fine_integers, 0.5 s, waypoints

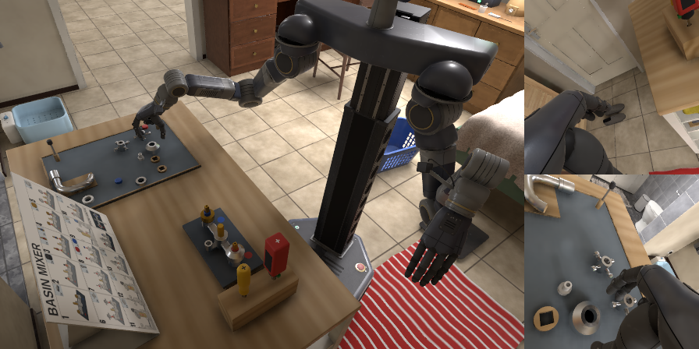R 385 -586 911, 0 1 -100, 52 -86 -1, 65, tips 15 7 124, 24 86 125, 6 87 125, -10 41 66, -21 39 59. L 346 350 1017, 0 0 -100, -100 0 0, 96, tips 15 12 123, 21 -106 124, 4 -106 125, -13 -107 122, -28 -104 102. Base. Camera 937 320 1693, -58 -43 -70, -62 78 4
38511,-58551,91069,-30184,-8374,-50,6454,1459,687,12397,2417,8600,12531,636,8684,12525,-963,4056,6596,-2098,3945,5922,34629,34984,101667,-22204,22188,-43,9600,1503,1199,12308,2111,-10565,12424,401,-10619,12530,-1255,-10691,12154,-2815,-10436,10223,0,0,0

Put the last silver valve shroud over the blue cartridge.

38472,-58785,90156,-30321,-8216,-57,6443,1464,683,12398,2415,8617,12531,629,8642,12529,-968,4046,6581,-2073,3942,5916,34639,35023,101654,-22203,22187,-35,9600,1501,1196,12309,2112,-10564,12424,401,-10618,12530,-1257,-10691,12154,-2816,-10435,10223,1,-1,2
